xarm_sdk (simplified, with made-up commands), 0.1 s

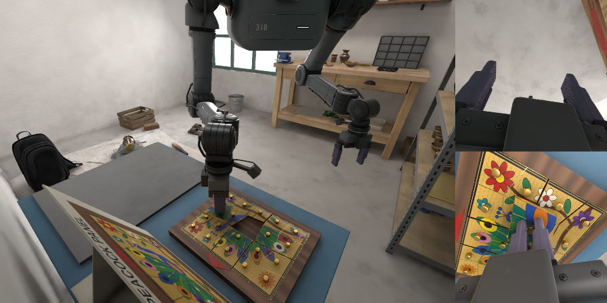R 403 -237 71, -1 0 -100, -99 15 1, 11. L 199 275 52, 0 0 -100, 0 -100 0, 94. Base. Camera 845 -269 496, -86 10 -49, 12 99 0
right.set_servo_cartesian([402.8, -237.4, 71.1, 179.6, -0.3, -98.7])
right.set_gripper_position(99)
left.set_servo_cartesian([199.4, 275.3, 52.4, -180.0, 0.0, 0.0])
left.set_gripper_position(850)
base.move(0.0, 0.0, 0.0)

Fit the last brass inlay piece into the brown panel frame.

right.set_servo_cartesian([423.2, -192.7, 70.1, 180.1, -0.1, -104.7])
right.set_gripper_position(0)
left.set_servo_cartesian([199.8, 275.6, 52.5, -180.0, 0.0, 0.0])
